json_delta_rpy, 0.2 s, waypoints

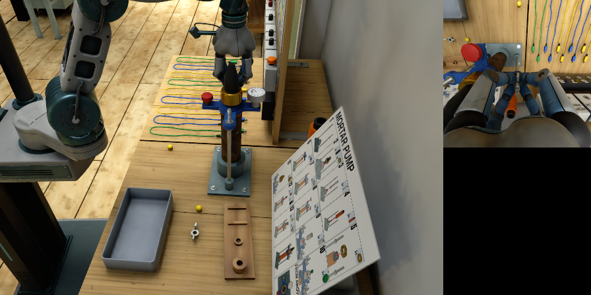R 576 59 269, 0 0 -100, 78 63 0, 13, tips 0 -15 157, 16 0 157, 0 17 158, -16 0 157. Base. Camera 542 -793 794, 0 74 -67, 100 -1 -1

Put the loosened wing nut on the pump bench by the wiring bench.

{"arm": {"position": {"x": 0.0, "y": 0.0, "z": 2.9}, "grip": 0.00, "thumb": {"thumb_x": 0.0, "thumb_y": 17.9, "thumb_z": -10.1}, "index": {"index_x": -26.0, "index_y": 0.0, "index_z": -16.3}, "middle": {"middle_x": 0.0, "middle_y": -27.2, "middle_z": -17.4}, "ring": {"ring_x": 26.0, "ring_y": 0.0, "ring_z": -16.3}}}
